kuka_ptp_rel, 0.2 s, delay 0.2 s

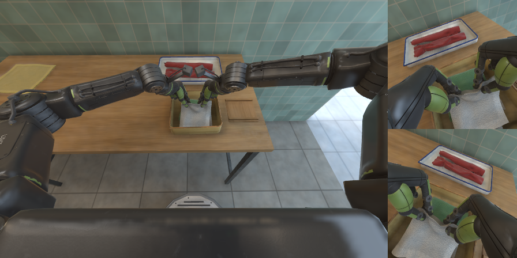R joints 100 32 -115 103 63 -44 93, 517 -36 96, -13 35 -93, 99 3 -12, 2, tips 13 35 124, 26 48 125, 6 57 123, -10 43 56, -22 42 51. L joints 74 35 -82 103 54 -64 82, 518 33 94, -12 -38 -92, -99 -1 13, 3, tips 15 -36 125, 26 -50 126, 6 -58 123, -10 -43 56, -22 -42 51. Torso joints 412. Base. Head 0 57. Camera 94 0 547, 54 0 -84, 0 -100 0

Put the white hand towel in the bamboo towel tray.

R: PTP_REL {A1 -0.23, A2 -0.30, A3 0.05, A4 -1.13, A5 0.64, A6 0.39, A7 -0.97}
R: GRIP(0.0)
L: PTP_REL {A1 0.04, A2 -0.60, A3 0.08, A4 -1.98, A5 1.39, A6 0.65, A7 -1.88}
L: GRIP(0.0)
